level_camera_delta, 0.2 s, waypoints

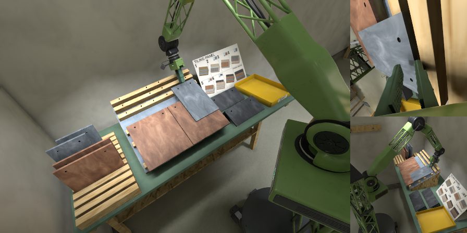R -33 519 905, 21 92 -34, -48 39 79, 21. Camera 712, -10 65 75, 99 15 0

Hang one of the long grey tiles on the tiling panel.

R495487505501501501506
